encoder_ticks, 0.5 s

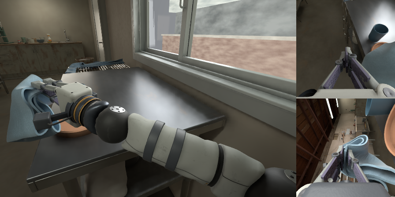R joints 101 -20 100 72 1 10 -14, 365 396 156, 17 98 13, 1 13 -99, 10. L joints 145 106 113 120 76 110 34, 270 559 161, 59 41 -69, 57 -82 0, 0. Torso joints 391. Head 21 25. Camera 142 33 285, 85 32 -43, 35 -94 0
3200,1823,3190,2868,2058,2161,1887,10,3700,3251,3337,3412,2908,3301,2437,0,391,2283,2336

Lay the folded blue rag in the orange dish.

3137,1859,3179,2855,2022,2102,1871,6,3700,3251,3336,3413,2908,3301,2437,0,391,2283,2336
